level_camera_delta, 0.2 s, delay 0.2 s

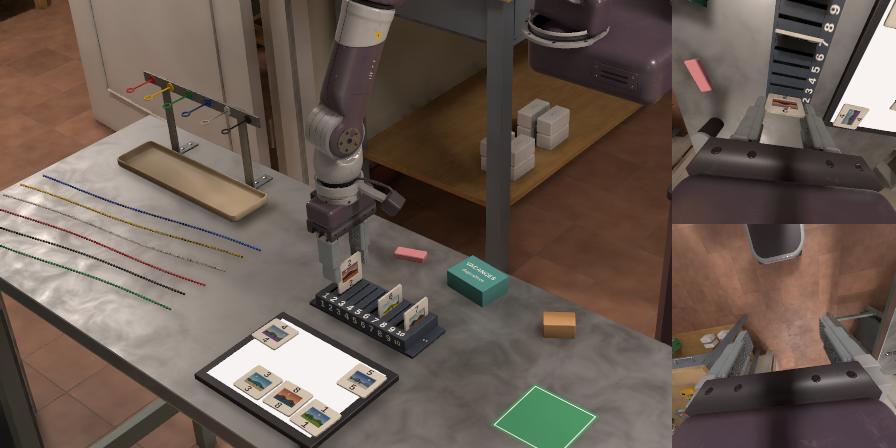R 206 758 1895, 0 100 0, -68 0 -73, 94. L -54 973 1327, 0 100 1, -68 1 -73, 50. Camera 1043, -4 56 83, 100 7 0

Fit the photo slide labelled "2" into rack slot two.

R500500500500500500500 L499502500500500500496
